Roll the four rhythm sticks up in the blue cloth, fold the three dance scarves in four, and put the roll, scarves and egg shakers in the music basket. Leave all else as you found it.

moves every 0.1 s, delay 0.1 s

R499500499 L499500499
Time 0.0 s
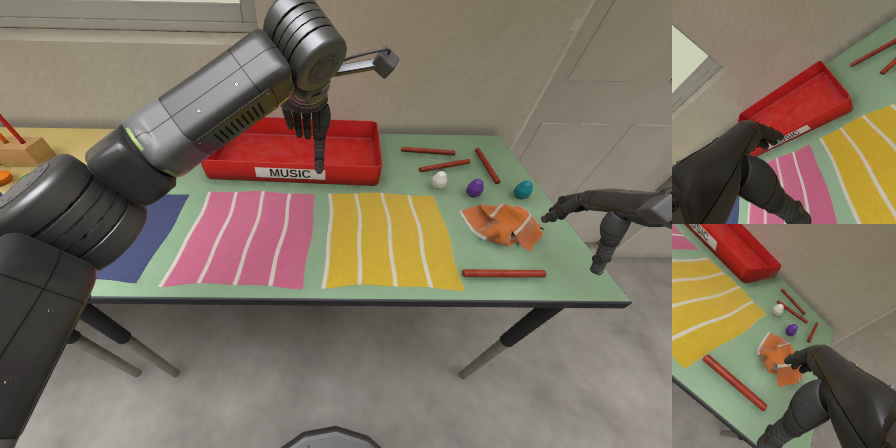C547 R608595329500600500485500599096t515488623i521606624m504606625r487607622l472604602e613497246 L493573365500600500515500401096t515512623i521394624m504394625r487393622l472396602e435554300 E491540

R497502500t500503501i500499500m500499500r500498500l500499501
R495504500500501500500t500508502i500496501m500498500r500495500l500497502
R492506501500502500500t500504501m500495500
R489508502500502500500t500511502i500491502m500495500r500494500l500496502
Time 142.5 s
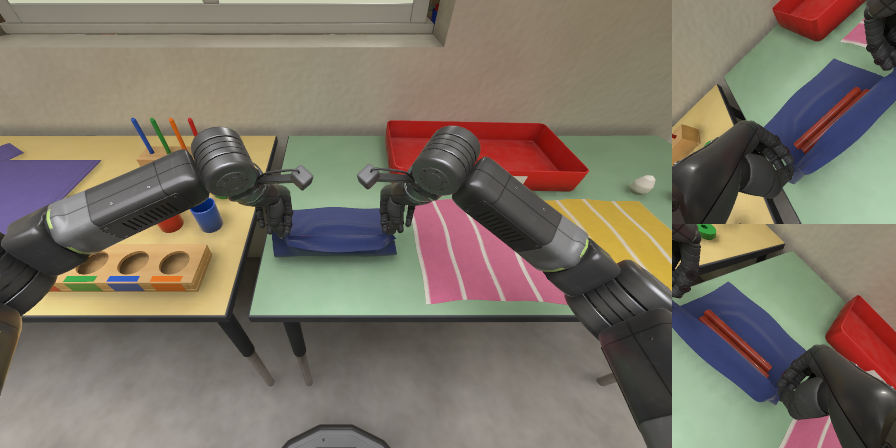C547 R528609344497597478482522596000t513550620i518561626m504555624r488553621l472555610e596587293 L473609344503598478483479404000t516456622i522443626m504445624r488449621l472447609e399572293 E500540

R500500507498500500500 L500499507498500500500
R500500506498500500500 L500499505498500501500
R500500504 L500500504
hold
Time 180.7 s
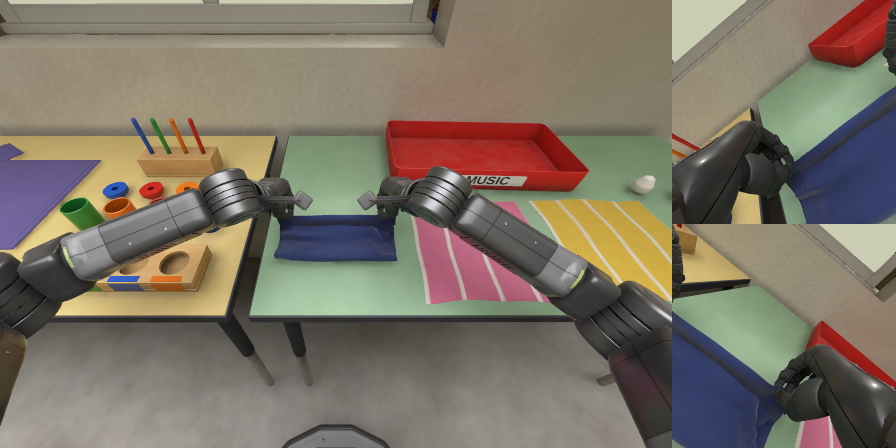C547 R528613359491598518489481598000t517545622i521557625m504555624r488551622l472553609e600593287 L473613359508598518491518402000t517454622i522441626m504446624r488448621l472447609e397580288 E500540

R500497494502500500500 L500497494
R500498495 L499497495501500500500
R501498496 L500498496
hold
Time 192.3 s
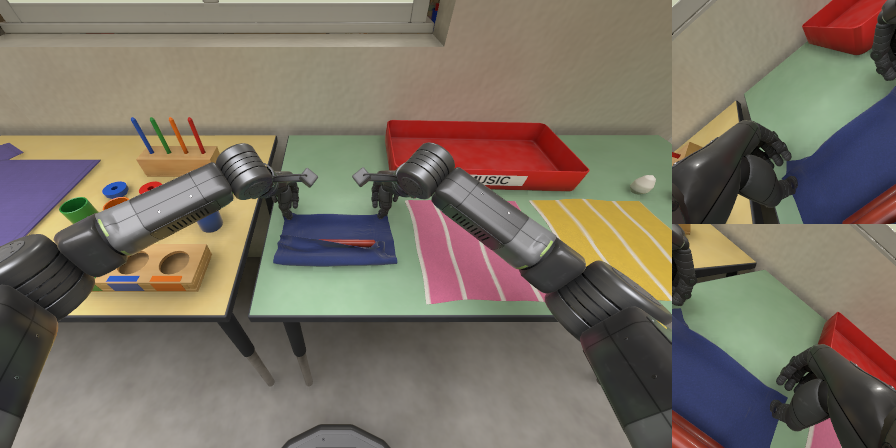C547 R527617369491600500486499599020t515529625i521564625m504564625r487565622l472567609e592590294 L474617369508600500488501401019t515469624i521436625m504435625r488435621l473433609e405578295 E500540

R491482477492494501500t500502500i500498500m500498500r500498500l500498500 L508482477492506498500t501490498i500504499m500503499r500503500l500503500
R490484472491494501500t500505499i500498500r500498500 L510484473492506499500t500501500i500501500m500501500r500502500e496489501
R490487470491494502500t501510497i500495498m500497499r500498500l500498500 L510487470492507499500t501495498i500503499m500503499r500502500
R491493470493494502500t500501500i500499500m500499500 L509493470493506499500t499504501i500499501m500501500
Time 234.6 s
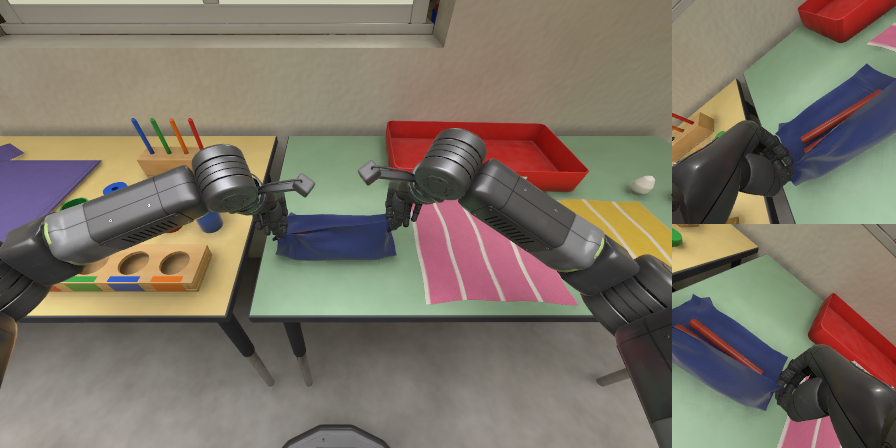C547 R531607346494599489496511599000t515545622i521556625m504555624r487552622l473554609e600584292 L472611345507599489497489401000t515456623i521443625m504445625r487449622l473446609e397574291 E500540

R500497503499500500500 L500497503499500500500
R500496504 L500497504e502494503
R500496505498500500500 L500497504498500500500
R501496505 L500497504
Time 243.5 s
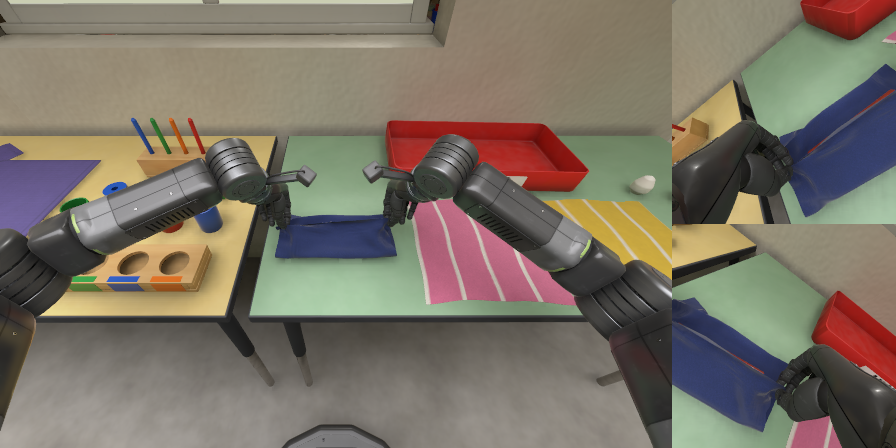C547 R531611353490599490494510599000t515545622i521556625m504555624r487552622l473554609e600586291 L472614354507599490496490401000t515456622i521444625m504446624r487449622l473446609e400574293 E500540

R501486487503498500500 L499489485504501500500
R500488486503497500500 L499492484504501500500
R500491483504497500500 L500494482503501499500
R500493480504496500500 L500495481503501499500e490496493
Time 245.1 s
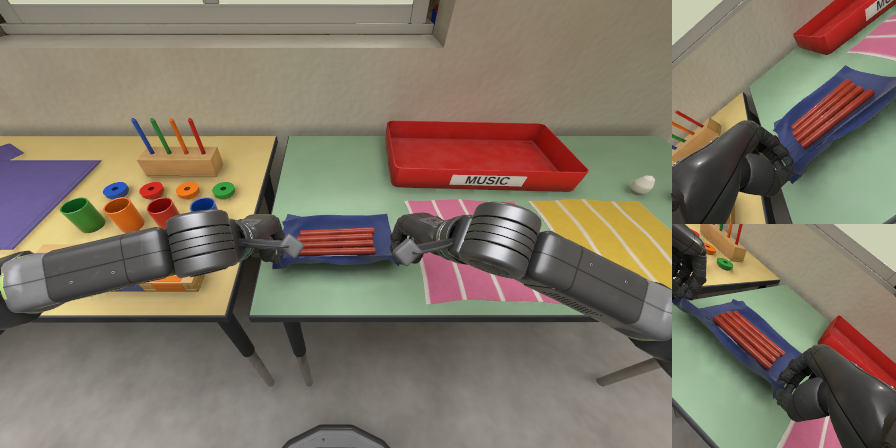C547 R532611327488599505474492596000t515545622i521556625m504555624r487552622l473554609e615588276 L471614330508599507490508401000t515456622i521444625m504446624r487449622l473446609e389577283 E500540

R500517487502495501500 L500513488501502500500
R500518488502495500500 L500514489502501500500
R500518489501495500500 L500514491501501500500
R501518491500496500500 L500514492500501500500
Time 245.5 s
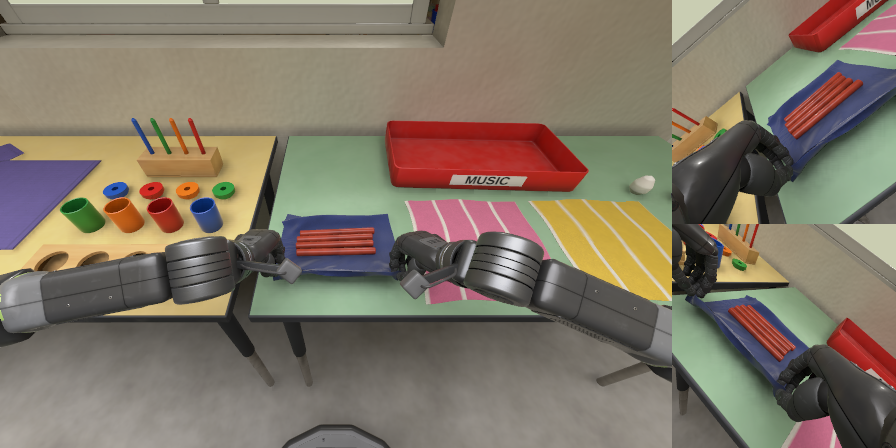C547 R532617322487599506467490594000t515545622i521556625m504555624r487552622l473554609e619591270 L471619326508599509488510401000t515456622i521444625m504446624r487449622l473446609e387580280 E500540

R500517493499497500500 L500513493499501500500
R500515494498497500500 L499512494498500500500e499501498
R500512495498498499500 L500510496
R500510496 L500508498499500500500
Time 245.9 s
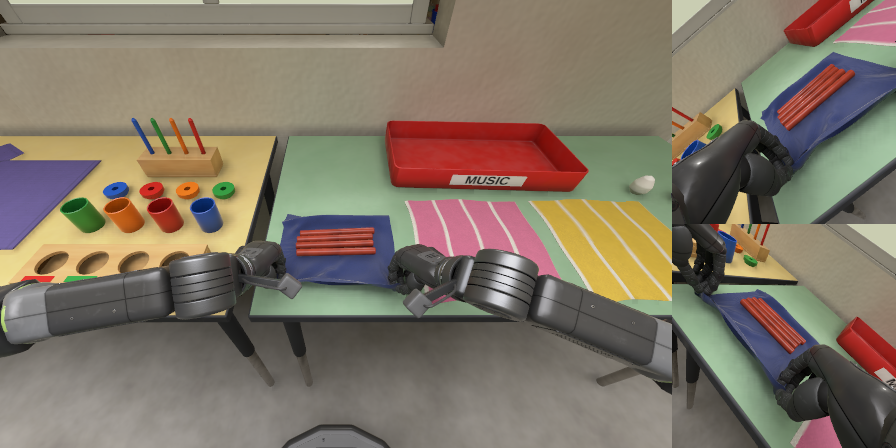C547 R532624319487599503463492592000t515545622i521556625m504555624r487552622l473554609e620592265 L471624323508599507487508401000t515456622i521444625m504446624r487449622l473446609e386582278 E500540

R500506498
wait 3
Lt501494498i500507498
Lt501500500i500503499m500498500r500496500l500497501
Lt500508502i500498500m500495501r500492500l499493500
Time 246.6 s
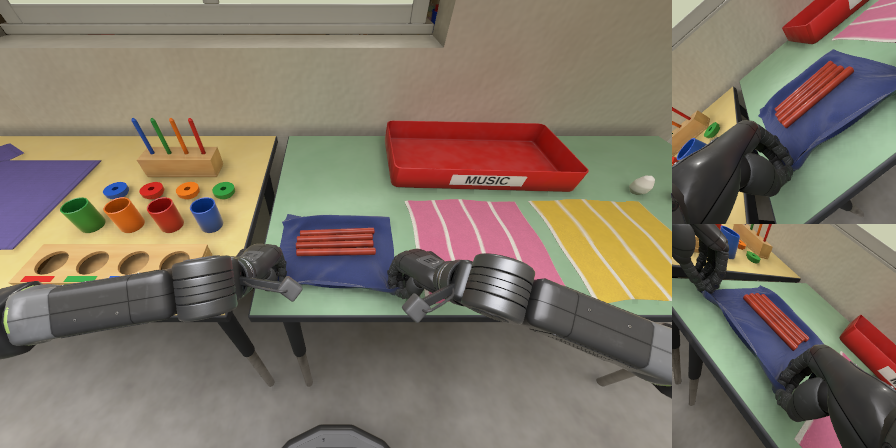C547 R532625319487599503463492592000t515545622i521556625m504555624r487552622l473554609e620593265 L472625323508599506487507401000t515456622i521444625m504446624r487449622l473446609e386582278 E500540

Lt500509502l500493500
L499500500500500501500t500513502i500492501m500493501r500491500l499491500
Lt500505500i500497500m500498500r500497500l500497500
Lt500508500i500494500m500494500r500493500l500493500
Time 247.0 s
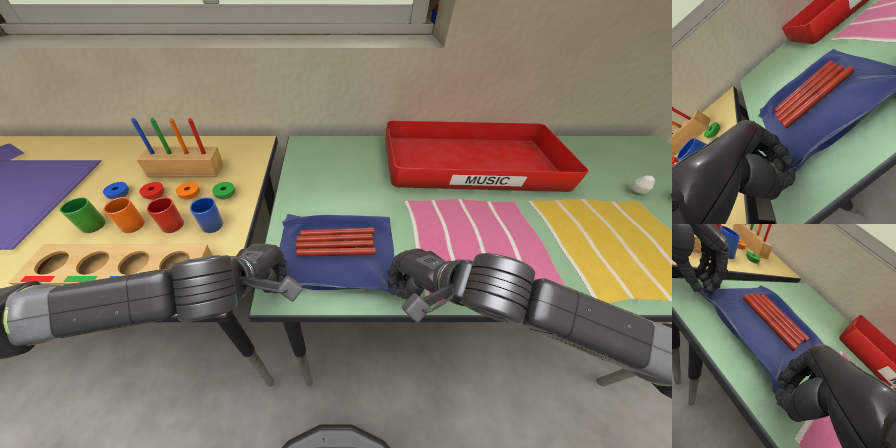C547 R532625319487599503463492592000t515545622i521556625m504555624r487552622l473554609e620593265 L471625323508599506487507401008t515464624i521441625m504441625r487441622l472439609e386582278 E500540

Li500496500m500495500
hold
Li500498500
hold
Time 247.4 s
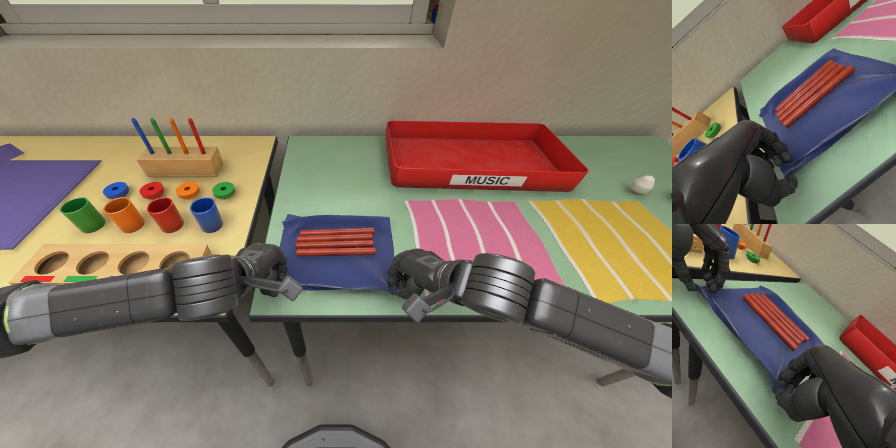C547 R532625319487599503463492592000t515545622i521556625m504555624r487552622l473554609e620593265 L471625323507600506487507401022t515472624i521435625m504435625r487434622l472432609e387582278 E500540

hold
L500490500498500500500t500501500i500499500m500499500r500499500l500499500
L500481501497500500500
L502477503496499500500i500499500
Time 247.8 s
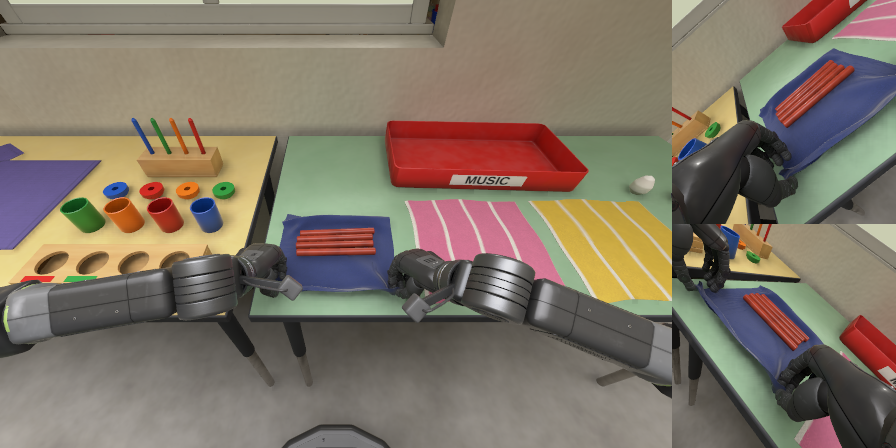C547 R532625319487599503463492592000t515545622i521556625m504555624r487552622l473554609e620593265 L471624323507600505487506401023t515472624i521434625m504434625r487434622l472432609e387581278 E500540

L504481506495498501500
L512484515494497501500
L520488523494496501500
L528492530494495501500e537493533
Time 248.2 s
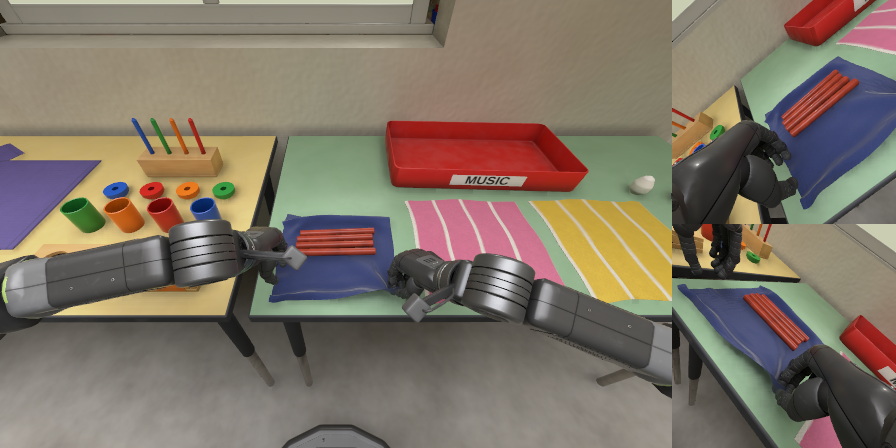C547 R532625319487599503463492592000t515545622i521556625m504555624r487552622l473554609e620593265 L473616326507600499490500401024t515473624i521434625m504433625r487433622l472431609e390577284 E500540

L532494534494495502500
L533497534494495502500
L533500532494496501500
L534503533494496500500
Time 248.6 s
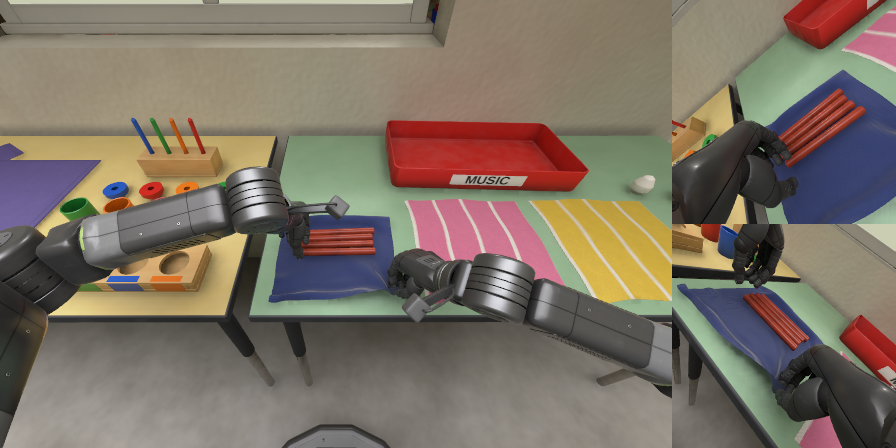C547 R532625318488599503463492592000t515545622i521556625m504555624r487552622l473554609e620593265 L487613340505599489497489401024t515473624i521433625m504433625r487433622l472431609e411575299 E500540

L534506531494496500500
L529509526495496500500
L521509518496496500500
L511510510
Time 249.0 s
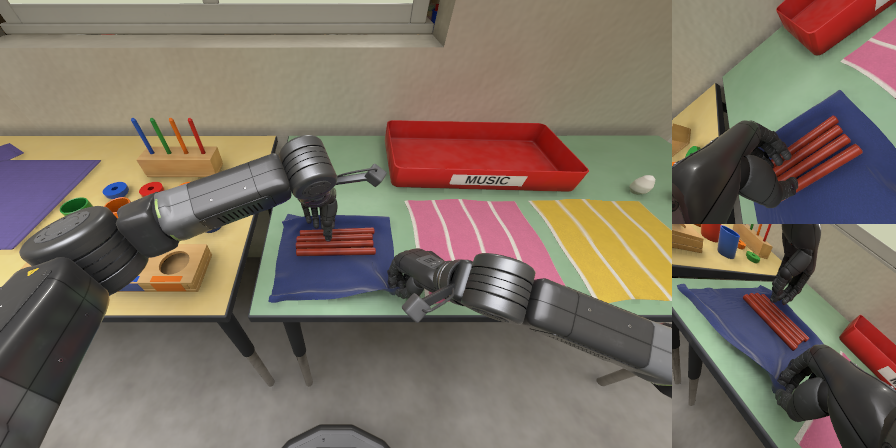C547 R532625318487599503463492592000t515545622i521556625m504555624r487552622l473554609e620593265 L498615351505598481502481402024t515473624i521433625m504433625r487433622l472431609e424575304 E500540

L503509503499499499500
L499508500
L499506499
hold
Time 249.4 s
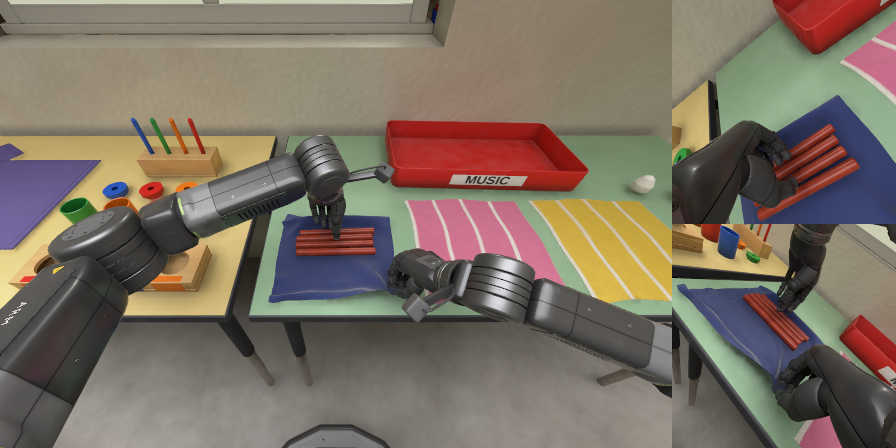C547 R532625318487599503463492592000t515545622i521556625m504555624r487552622l473554609e620593265 L501618353506597478504478403024t515473624i521433625m504433625r487433622l472431609e428576305 E500540

hold
hold
L499501499
L499502499
L499503500501500500500
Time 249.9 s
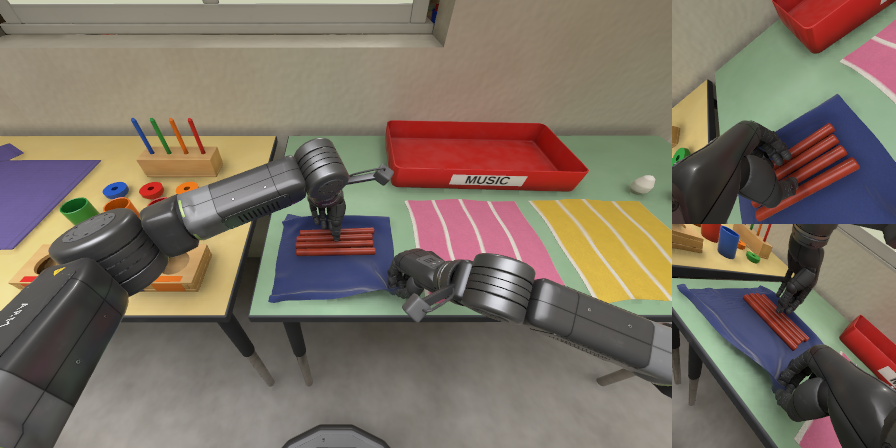C547 R532625318487599503463492592000t515545622i521556625m504555624r487552622l473554609e620593265 L501619353507597478504478402024t515473624i521433625m504433625r487433622l472431609e428577305 E500540

L500504500
L500504499
L500504499501499501500
L500504499
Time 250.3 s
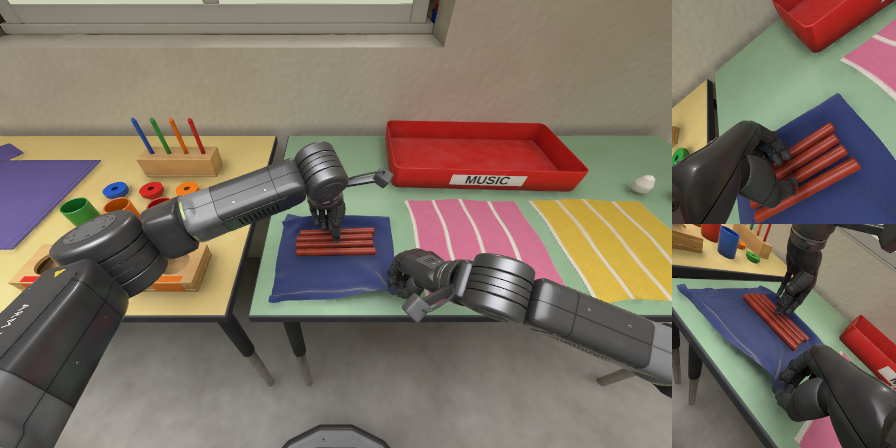C547 R532625318487599503463492592000t515545622i521556625m504555624r487552622l473554609e620593265 L501620353506598479504479402024t515473624i521433625m504433625r487433622l472431609e428577305 E500540

L500504499
L499503499
R499501499
hold
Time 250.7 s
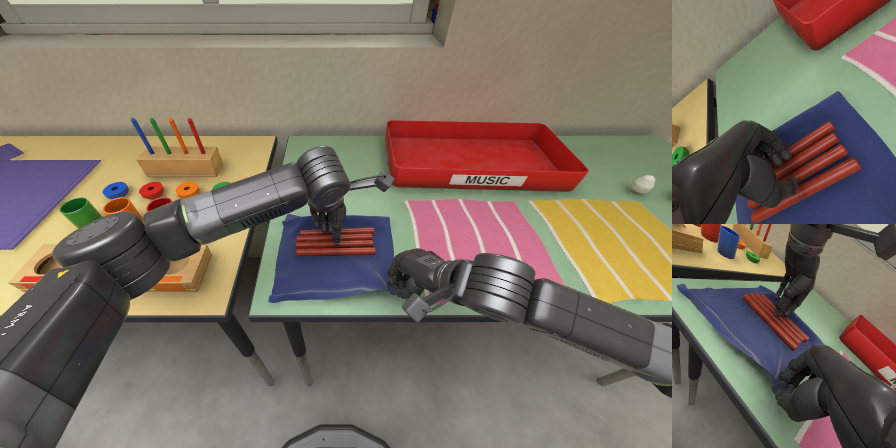C547 R532625318487599503463492592000t515545622i521556625m504555624r487552622l473554609e620593265 L501622353506598480505480402024t515473624i521433625m504434625r487433622l472431609e428578304 E500540

hold
L500501500
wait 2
L500500500m500499501
L499500502m500498501
L499500504e500496501
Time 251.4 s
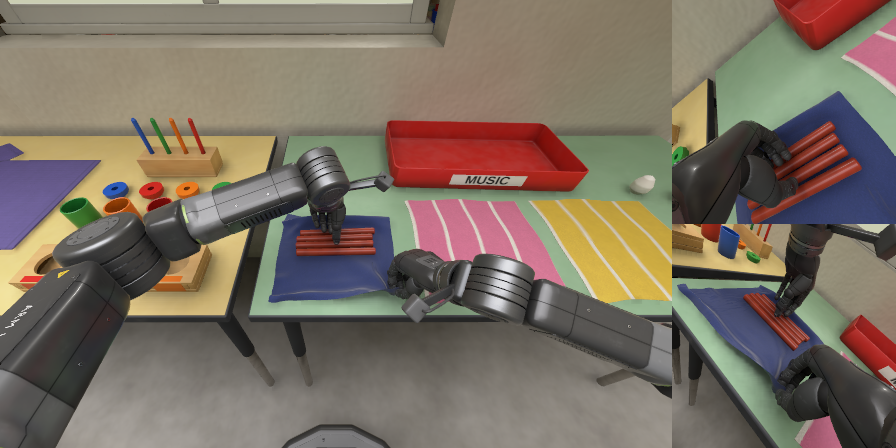C547 R532625318487599503463492592000t515545622i521556625m504555624r487552622l473554609e620593265 L501622353506598480505480402024t515473624i521433625m504434625r487433622l472431609e428578304 E500540

L499500505500501499500
L500500506
L499501506
L500501506
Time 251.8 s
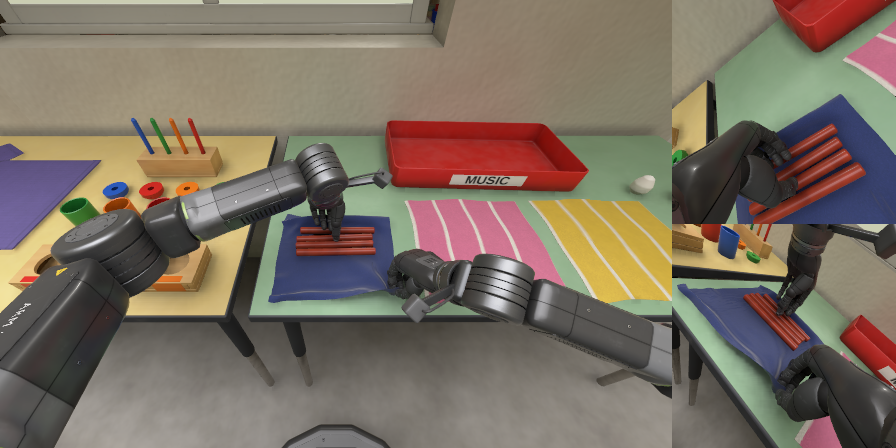C547 R532625318487599503463492592000t515545622i521556625m504555624r487552622l473554609e620593265 L501622356506598480504480402024t515473624i521433625m504434625r487433622l472431609e428577305 E500540

L499502506501500500500
L500502506502500500500
L499503506503500500500
L500503505503500500500
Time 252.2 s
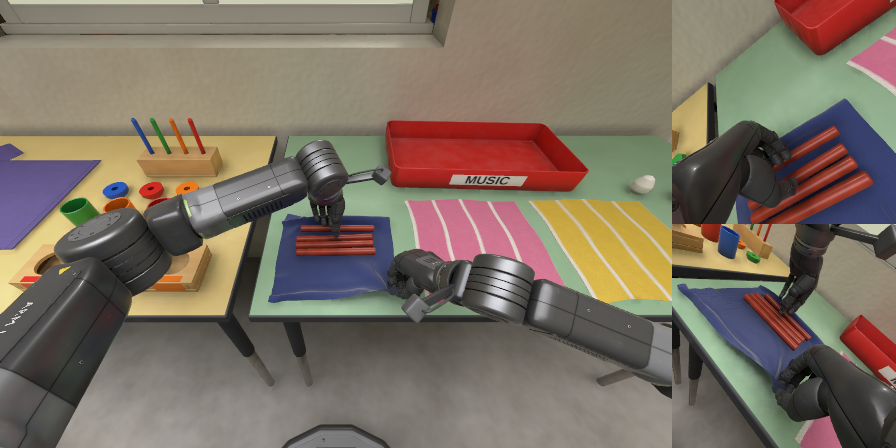C547 R532625318487599503463492592000t515545622i521556625m504555624r487552622l473554609e620593265 L501622359506598482504481402024t515473624i521434625m504434625r487433622l472431609e429577305 E500540

L499504505504500500500
L500505505505500500500m499498501
L499507504505500500500t500499500m500498501r500501500l500501500
L499508503505500500500i500499501
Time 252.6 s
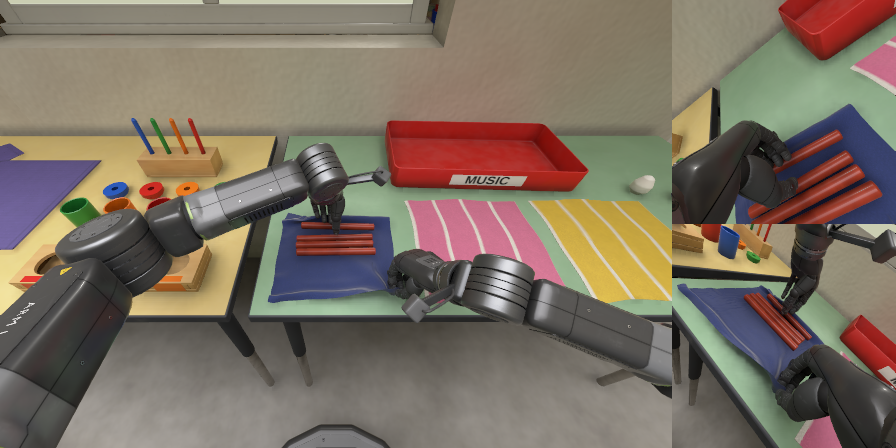C547 R532625318487599503463492592000t515545622i521556625m504555624r487552622l473554609e620593265 L501622361506599487504487401023t515473624i521435625m504435625r487433622l472431609e429577305 E500540

L499510501505500500500
L499511501506500500500m500496502
L499513500505500501500
L499513500504499501500i500495501m499495502
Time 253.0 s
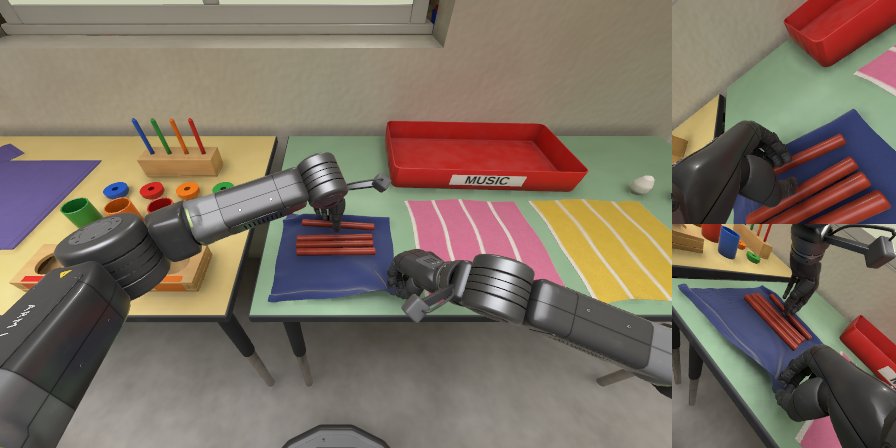C547 R532625319487599503463492592000t515545622i521556625m504555624r487552622l473554609e620593265 L501623363506600496503495400020t515472624i521438625m504436624r487434622l472432609e428578305 E500540

L499509500503499500500t500501500m499494502
Li500496501m499494503
Li501495501
Lt500502501m500494503
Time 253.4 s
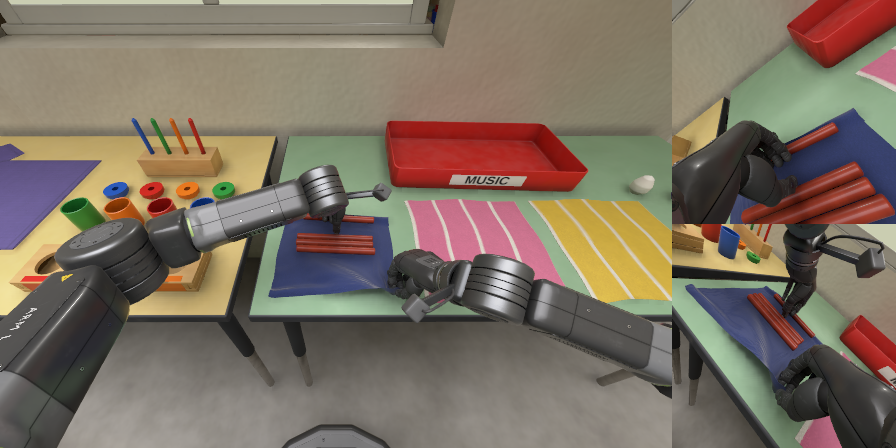C547 R532625319487599503463492592000t515545622i521556625m504555624r487552622l473554609e620593265 L501625363506600501504501400020t515471624i521436625m504436625r487434622l472432609e427580304 E500540

Lt500503501m500494502
hold
hold
Lt500503500m500494501
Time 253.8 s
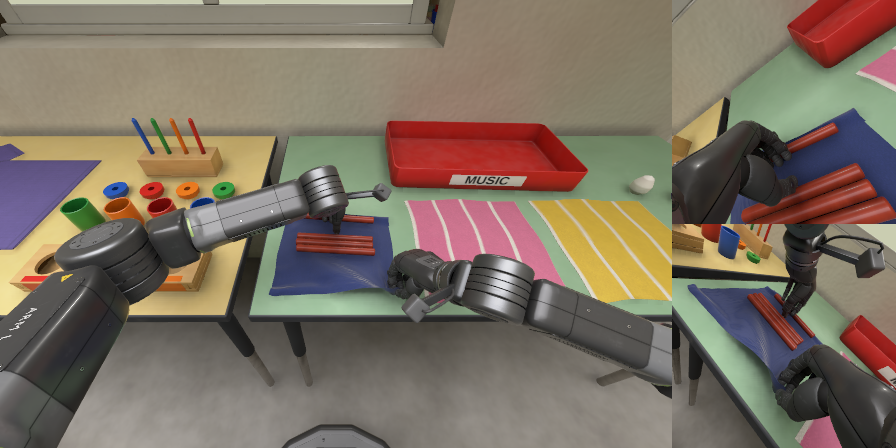C547 R532625319487599503463492592000t515545622i521556625m504555624r487552622l473554609e620593265 L501625363506600501504501400021t515471624i521434625m504435626r487434622l472432609e427580304 E500540

Lt500504500
hold
Li500497501
Lt499504500i499495500m500493501r500498500l500498500
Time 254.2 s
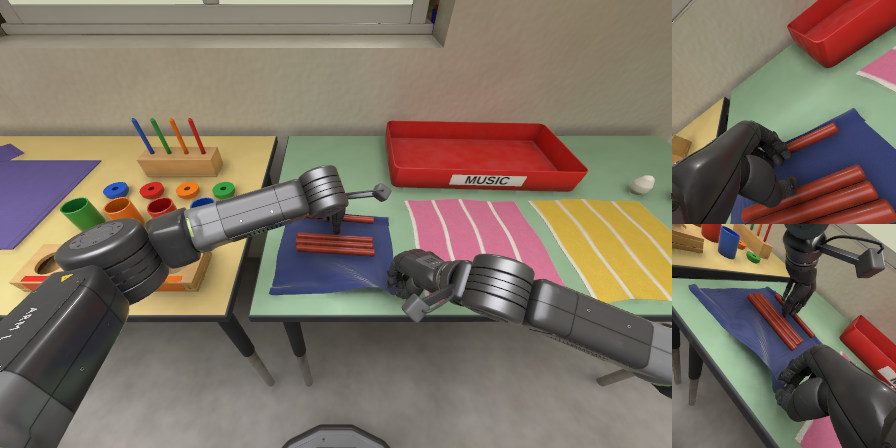C547 R532625319487599503463492592000t515545622i521556625m504555624r487552622l473554609e620593265 L501625363506600501504501400023t515472624i521434625m504434625r487434622l472432609e427580304 E500540

L499504499498501501500
L499500499498502501500t499506501i499494500m500492501r500497500l500497500
L499495500498503501500t500507501i500493500m500492501r500497500l500496500
L499489501499503500500t500507501i500494500m500492501r500496500l500496500
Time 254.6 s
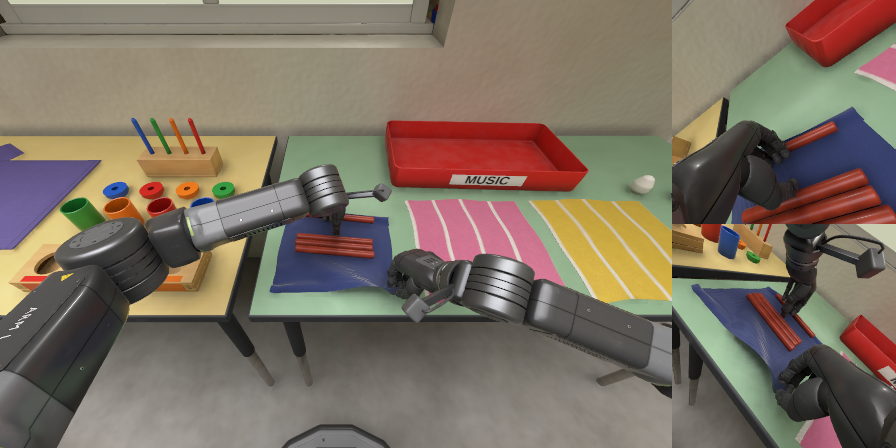C547 R532625318487599503463492592000t515545622i521556625m504555624r487552622l473554609e620593265 L501624363505600500503500400030t515475624i521430625m504430626r487432622l472430609e427580304 E500540

L499488503500504500500t500506500m500493500r500496500l500496500
L500491505500504500500t500501500i501500500m500498500e499491502
L500496510500505500500t500498499i500502500m500503499
L501498513500505500500t500496499i500501500m500502499
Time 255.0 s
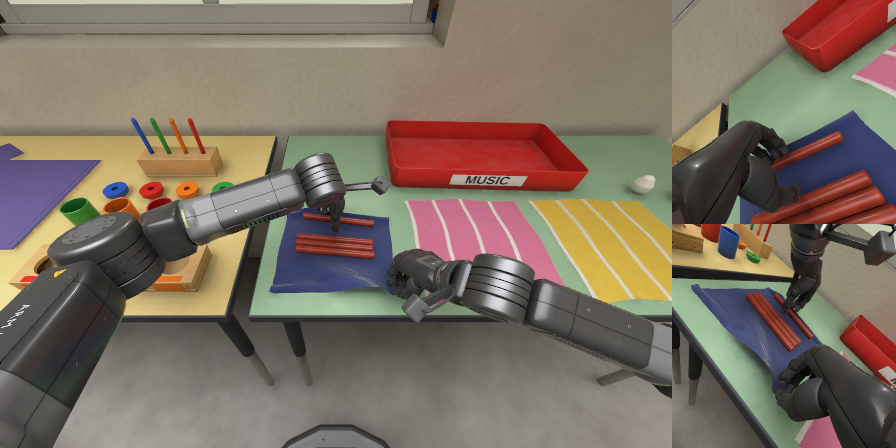C547 R532625318487599503463492592000t515545622i521556625m504555624r487552622l473554609e620593265 L501621364505600499498499400044t515482625i521425625m504422626r487427622l472425609e427577304 E500540

L501500512500504500500t501492499i500502500m500502499
L500499510500503500500t500499500i500501500
L499500505t500496500i500503500m500502500
L499500502t500503500i500501500m500502500
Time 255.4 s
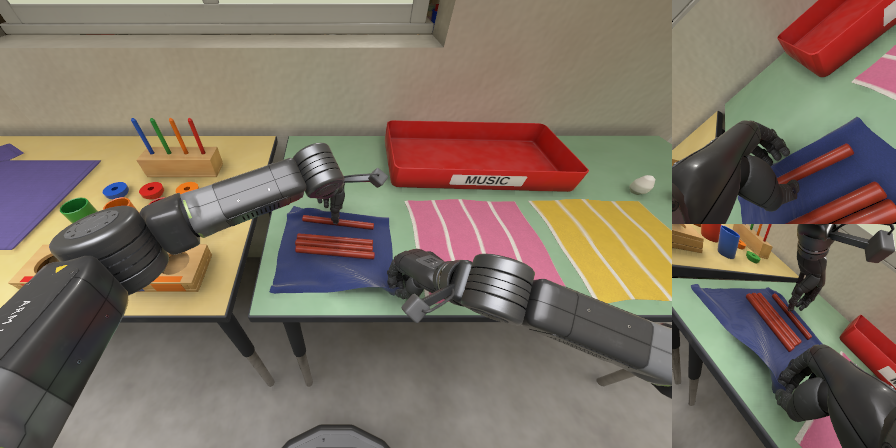C547 R532626318487599503463492592000t515545622i521556625m504555624r487552622l473554609e620593265 L501620370504600498492499400036t515476624i521427625m504425625r487427622l472425609e429575305 E500540

Li500499500m500502500
Li500499500
hold
L501501497500501500500m500501500
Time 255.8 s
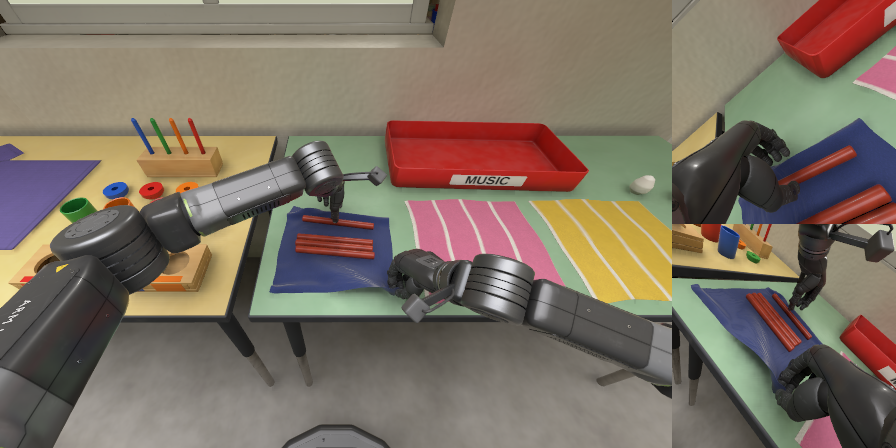C547 R532626318487599503463492592000t515545622i521556625m504555624r487552622l473554609e620593265 L501620370504600498492499400037t515479624i521427625m504427625r487427622l472425609e429576305 E500540

L502501494501503500500
L503503492501504500500t500499500i500501500r500501500
L502505493501504500500t500494500i500504500m500501500
L501507495t500499500i500501500m500500501
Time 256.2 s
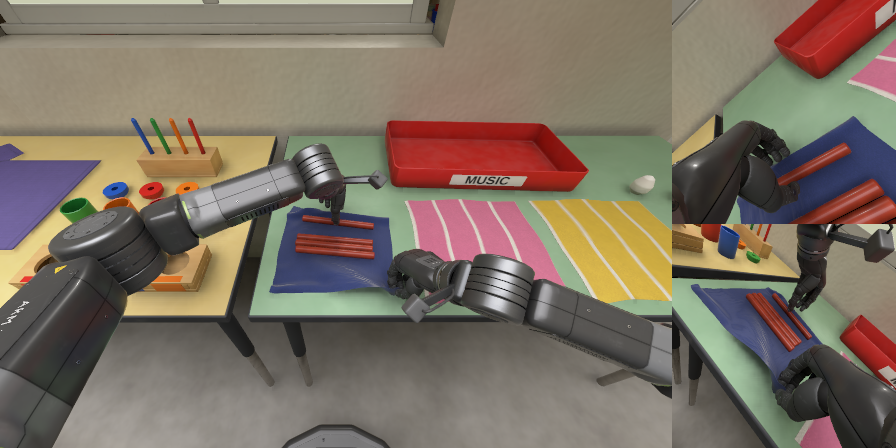C547 R532626318487599503463492592000t515545622i521556625m504555624r487552622l473554609e620593265 L502620368504600499489500401036t515479624i521427625m504427625r487427622l472425609e428576305 E500540

L500510497500501500500m500501500
L500511498
L500510499
L500506500
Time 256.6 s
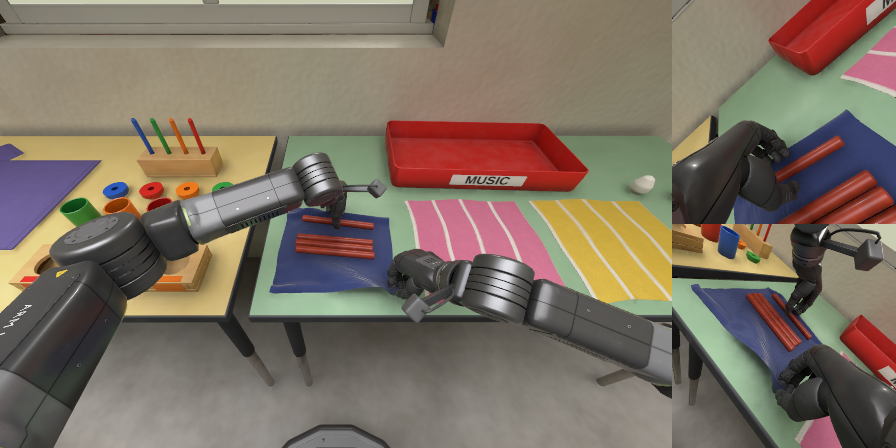C547 R532626318487599503463492592000t515545622i521556625m504555624r487552622l473554609e620593265 L502624367504600499486500401034t515477624i521428625m504428625r487428622l472425609e427578304 E500540

L500504500
hold
Lm500499500
hold
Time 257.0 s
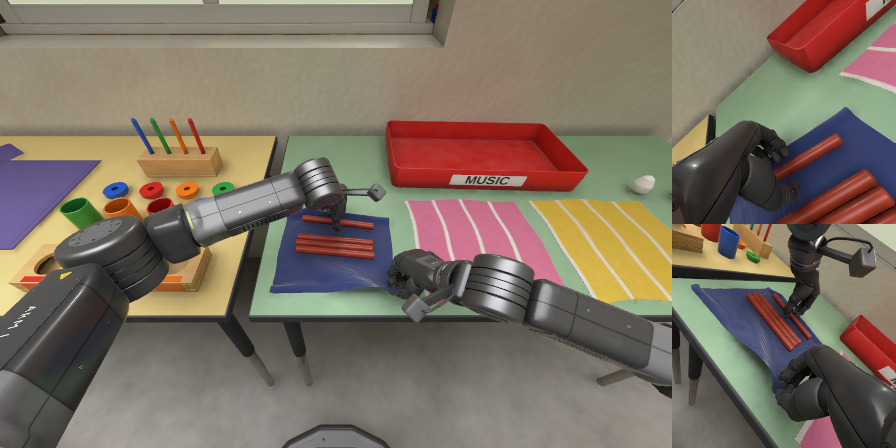C547 R532626318487599503463492592000t515545622i521556625m504555624r487552622l473554609e620593265 L503626367504600499486500401035t515478624i521428625m504428625r487428622l472425609e428579304 E500540

Lt500499500i500502500m500502500r500503500l501503500
Li500501500m500501500r500506500l501506500
Lt501494499i500504499m500502499
Lt500501500i500501500m500499500r500501500l500501500
Lt500496500i500503500m500501500r500502500l500503500
Lt500502501i500500501m500500501r500497500l500498500
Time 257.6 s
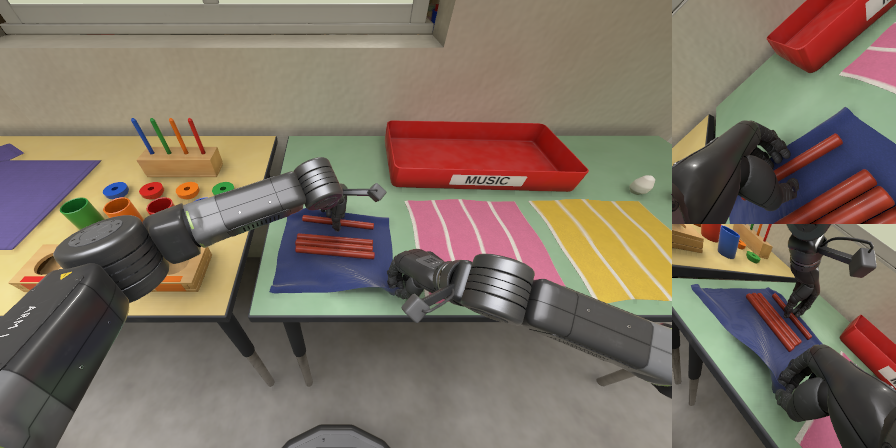C547 R532626318487599503463492592000t515545622i521556625m504555624r487552622l473554609e620593265 L503626367504600499486500401029t515475624i521432625m504429625r487433622l473431609e428579304 E500540

Lt500498500i500501500r500502500l500502500
Lt500501500i500499500m500501500r500497500l500497500
Lt500499500i500503500m500502500r500502500l500502500
Lt500499500i500501500m500501500r500504500l500504500
Lt500494499i500504499m500501499
Lt500498500i500501500m500503500r501500500l500501500
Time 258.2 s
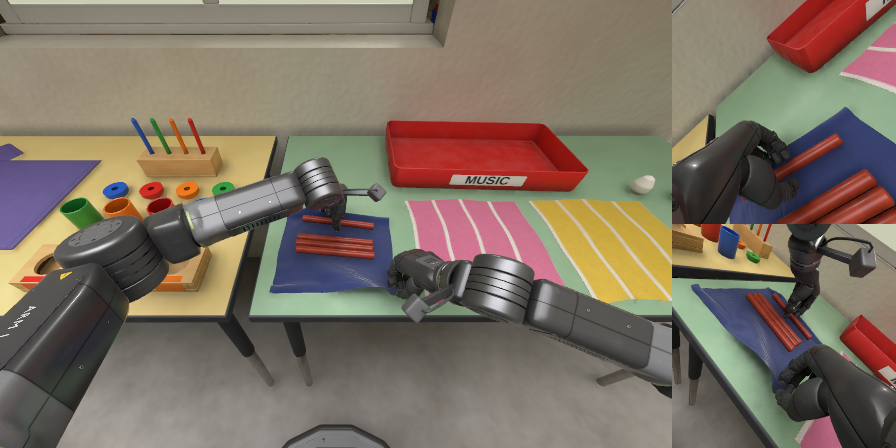C547 R532626318487599503463492592000t515545622i521556625m504555624r487552622l473554609e620593265 L503626367504600499486500401027t515474624i521433626m504431625r487434622l473432609e428579304 E500540

Lt500497500i500503500m500501500r500502500l500502500
Lt500502501i500500501r500498500l500498500
Lt500499500i500501500m500501500r500501500l500501500
Lt500495499i500503499m500503500r500504500l500503500
